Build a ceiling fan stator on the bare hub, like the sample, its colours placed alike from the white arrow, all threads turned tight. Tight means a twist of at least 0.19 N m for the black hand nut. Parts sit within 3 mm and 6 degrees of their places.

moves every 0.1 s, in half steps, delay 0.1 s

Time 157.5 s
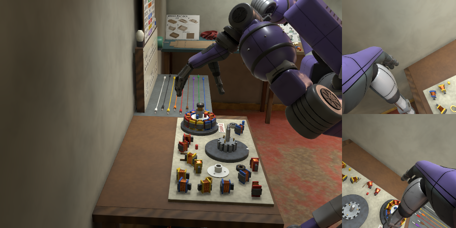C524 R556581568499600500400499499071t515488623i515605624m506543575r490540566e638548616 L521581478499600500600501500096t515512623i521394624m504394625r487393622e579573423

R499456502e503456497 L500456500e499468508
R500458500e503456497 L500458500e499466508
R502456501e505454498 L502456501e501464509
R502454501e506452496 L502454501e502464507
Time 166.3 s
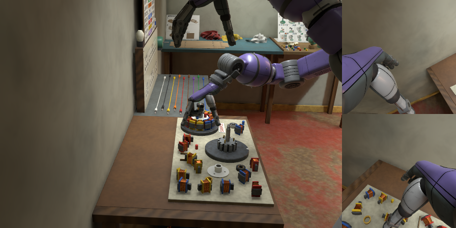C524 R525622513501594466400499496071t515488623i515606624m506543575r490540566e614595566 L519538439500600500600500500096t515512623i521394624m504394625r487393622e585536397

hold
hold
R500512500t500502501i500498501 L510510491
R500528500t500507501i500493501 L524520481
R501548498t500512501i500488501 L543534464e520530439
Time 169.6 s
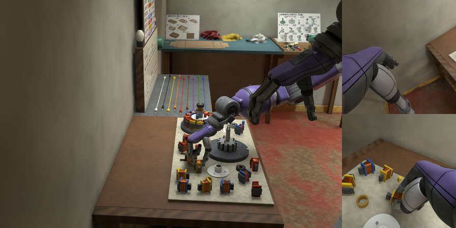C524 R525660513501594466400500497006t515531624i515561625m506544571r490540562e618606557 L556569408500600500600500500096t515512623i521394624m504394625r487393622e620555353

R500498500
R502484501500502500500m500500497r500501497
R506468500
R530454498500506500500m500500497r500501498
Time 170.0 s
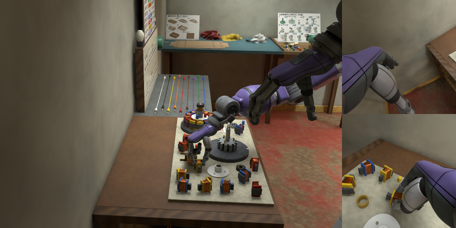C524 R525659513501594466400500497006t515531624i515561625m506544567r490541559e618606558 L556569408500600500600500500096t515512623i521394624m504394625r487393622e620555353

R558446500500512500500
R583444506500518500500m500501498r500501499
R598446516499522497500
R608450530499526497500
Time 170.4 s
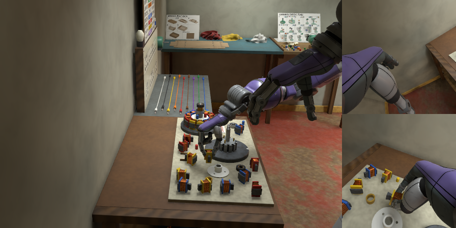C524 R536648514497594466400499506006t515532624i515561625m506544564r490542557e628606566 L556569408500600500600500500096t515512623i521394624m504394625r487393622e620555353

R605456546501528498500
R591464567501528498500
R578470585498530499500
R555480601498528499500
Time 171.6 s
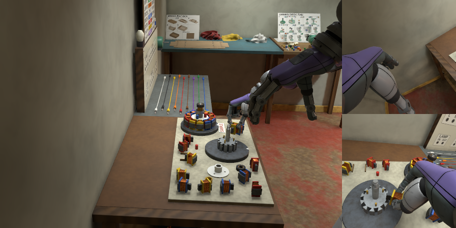C524 R563646562481594471416500555006t515532624i515561625m506545563r490543556e663585588 L556569408500600500600500500096t515512623i521394624m504394625r487393622e620555353

R500508500
hold
hold
hold
R501500498502502501500
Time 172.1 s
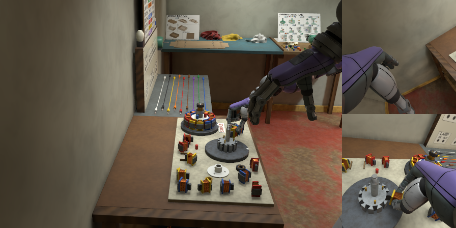C524 R563649562481594472417500555006t515532624i515561625m506545563r490543556e663588587 L556569408500600500600500500096t515512623i521394624m504394625r487393622e620555353

R499502497501504503500
R498506499501502503500
R500510500
R502512501
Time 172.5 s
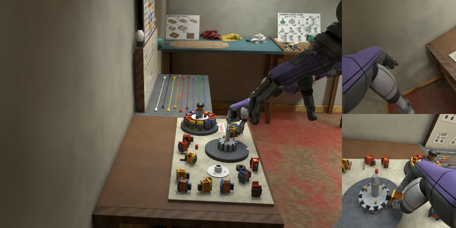C524 R563650562480594473418499557006t515532624i515561625m506545563r490543556e663590586 L556569408500600500600500500096t515512623i521394624m504394625r487393622e620555353

R500512500
R500512500
R500510500
R500510500
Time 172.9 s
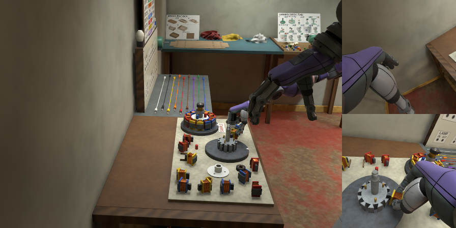C524 R563653562480594473417499556006t515532624i515561625m506545563r490543556e663591585 L556569408500600500600500500096t515512623i521394624m504394625r487393622e620555353

R500510500
R500512500
R500510500
hold
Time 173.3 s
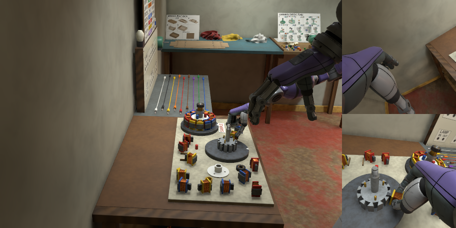C524 R563655562480594473417498556006t515532624i515561625m506545563r490543556e664593584 L556569408500600500600500500096t515512623i521394624m504394625r487393622e620555353

hold
R500500500t502512497m500500499
R500502500t501506498i501494498
Rt500500499i500501500m500500501
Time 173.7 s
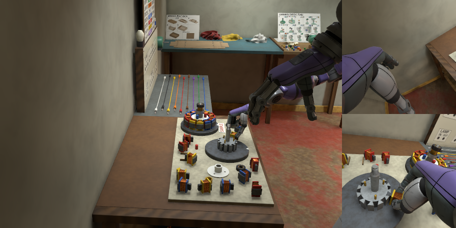C524 R563656562480594473417498556007t515531624i515561625m506545563r490543556e664593584 L556569408500600500600500500096t515512623i521394624m504394625r487393622e620555353

Rt500499500m500500501
R500496500t500499500i500501500
R500482500t500498500i500502500
R503468503t500497500i500503500
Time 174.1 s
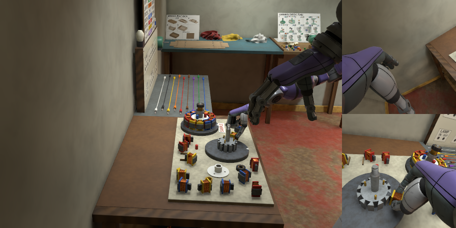C524 R563655562480594473417498556010t515529624i515563625m506545564r490543556e664593584 L556569408500600500600500500096t515512623i521394624m504394625r487393622e620555353

R511464523506506496500t500492500i500509500m500498503r500499504
R520468550513514488500m500500504r500499505
R532480577520524480500m500499507r500499505e498456523
R539498593526528475500m500500506r500499505e491462518
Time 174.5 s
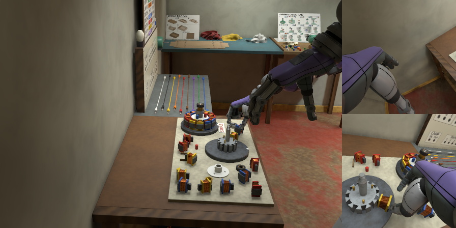C524 R567648569484597481422499562020t515522624i515571625m506544567r490541560e664587587 L556569408500600500600500500096t515512623i521394624m504394625r487393622e620555353

R536512589523526477500m500500505r500499505e490476511
R530518577518522479500t500500501m500500503
R521524552514516484500m500500502
R511524527507508492500
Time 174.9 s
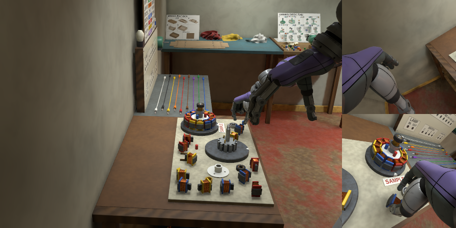C524 R574651588498600497435500576022t515521624i515572625m506544573r490540566e663581590 L556569408500600500600500500096t515512623i521394624m504394625r487393622e620555353

R505516510503504497500
hold
hold
R500514500t500504500i499497500
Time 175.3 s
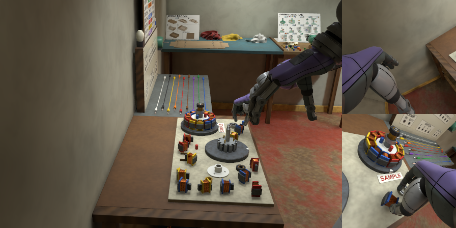C524 R575654590500600500437500577021t515521625i515572625m507544574r490540566e662583589 L556569408500600500600500500096t515512623i521394624m504394625r487393622e620555353

R497526501t500506500i499495500
R498526499t500506500i500495500
R500522500t500506500i500494500
R500516500t500505500i500494500
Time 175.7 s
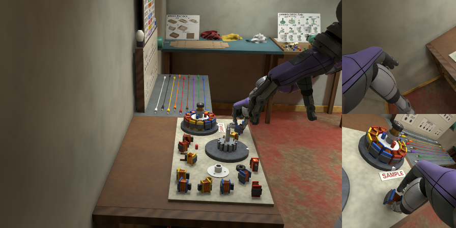C524 R575658590500600500437500577014t515527625i515569626m507544574r490540566e662586588 L556569408500600500600500500096t515512623i521394624m504394625r487393622e620555353

R500508500t500505500i500494500
R500504500t500505500i501494500
Rt500502500i500498500
Rt501507498i501494498
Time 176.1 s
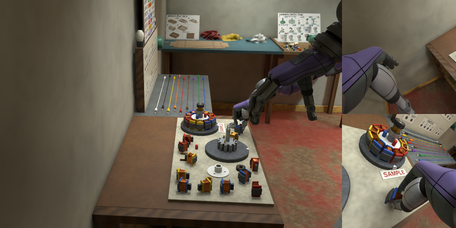C524 R575660590500600500437500577007t515530625i515563626m507544574r490540566e662588587 L556569408500600500600500500096t515512623i521394624m504394625r487393622e620555353

Rt502513496i502489496m500500497r500500497
Rt502516494i503486495
Ri502486495m500500497r500500497
Rt502516495i502485495m500500497r500500497
Rm500500497
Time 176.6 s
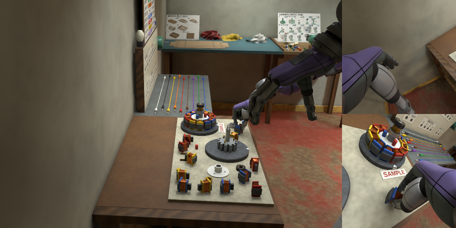C524 R575660590500600500437500577005t515532624i516562625m507544571r490540563e662588587 L556569408500600500600500500096t515512623i521394624m504394625r487393622e620555353

R500496500m500500497r500500497
R501484498500498500500
R498470495500494500500m500500497r500501497
R493454478500484500500
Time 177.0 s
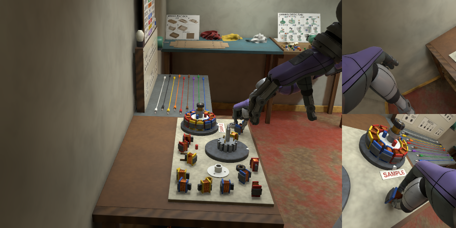C524 R575659590500600500436500577005t515532624i516562625m507544568r490540560e662587587 L556569408500600500600500500096t515512623i521394624m504394625r487393622e620555353

R490442458500470500500e493442525
R484438439500456500500m500500497r500501498
R480440425500448500500
R480448425500446500500
